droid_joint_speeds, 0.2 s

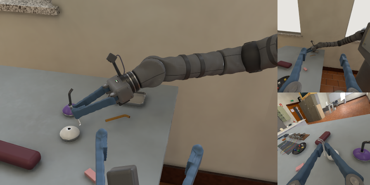R joints 47 28 -60 85 -114 23 -15, 687 25 97, 57 76 -29, 75 -63 -19, 6. L joints -16 40 41 131 -78 89 -78, 344 270 314, 34 -94 -7, -94 -33 -8, 124. Camera 202 572 634, 39 -74 -55, -88 -47 1

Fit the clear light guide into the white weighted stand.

[-0.45, -0.38, 0.69, -0.44, 1.60, 0.09, -2.60, 0.95, 0.00, 0.00, 0.00, 0.00, 0.00, 0.00, 0.00, 0.00]
